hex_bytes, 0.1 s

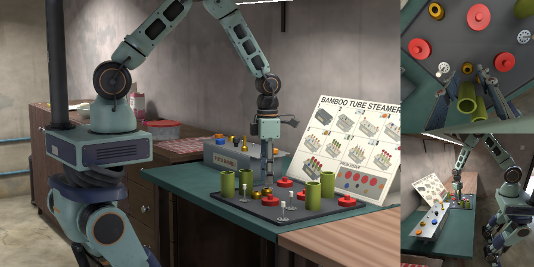R 197 440 1744, 0 100 0, 8 0 -100, 43. Base. Camera 1283, 0 17 98, 100 1 0

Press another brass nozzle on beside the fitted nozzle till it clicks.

80180187B800800800AF6800800800
